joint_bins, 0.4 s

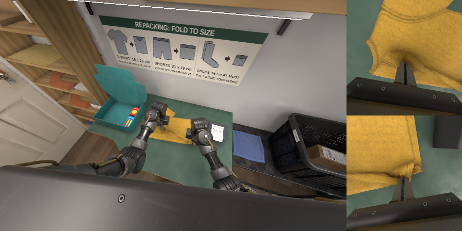R joints 11 -5 -25 92 8 -106 24, 440 -94 35, -6 1 -100, -11 -99 0, 5. L joints 23 -8 -9 75 -11 -105 17, 522 132 40, -10 1 -99, -10 -99 0, 3. Torso joints 881. Base. Head 6 54. Camera 123 7 767, 58 6 -81, 10 -99 0

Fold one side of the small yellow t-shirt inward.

121 135 119 143 129 132 136 15 103 130 131 177 97 131 152 0 128 128 128 128 128 128
